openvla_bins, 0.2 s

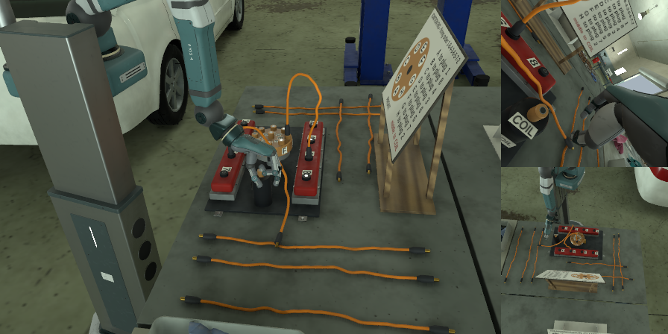R 44 39 1179, 20 95 24, 93 -11 -35, 17, tips 15 25 124, 16 69 126, 6 43 74. Base. Camera 1660, -7 -83 -55

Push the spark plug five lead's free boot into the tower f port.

137 161 110 109 124 130 44 128 128 128 128 128 128 128 128 128 128 128 128
